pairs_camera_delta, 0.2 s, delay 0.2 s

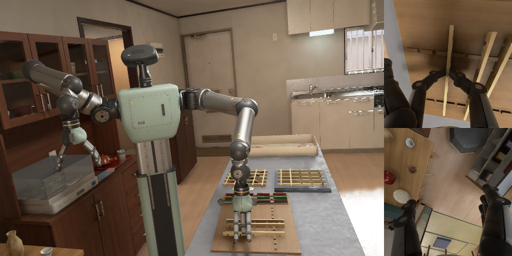R -436 140 1189, 11 97 20, 97 -15 20, 126, tips 0 -75 145, 23 74 147, 0 74 147, -23 74 147. L 205 400 1204, 8 99 9, 22 -11 97, 3, tips 0 11 145, 23 -102 129, 0 -10 147, -23 -103 129. Base. Camera 687, -11 -97 -20

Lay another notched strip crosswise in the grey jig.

R: position x=+0 y=+0 z=+0 rotation rx=-0.1 ry=+0.0 rz=+0.0 | L: position x=-1 y=-10 z=-2 grip=-3 thumb thumb_x=+0 thumb_y=-20 thumb_z=-11 index index_x=+0 index_y=+6 index_z=+5 middle middle_x=+0 middle_y=+30 middle_z=-18 ring ring_x=+0 ring_y=+7 ring_z=+6 | base forward=+0 left=+0 turn_left=+0.0
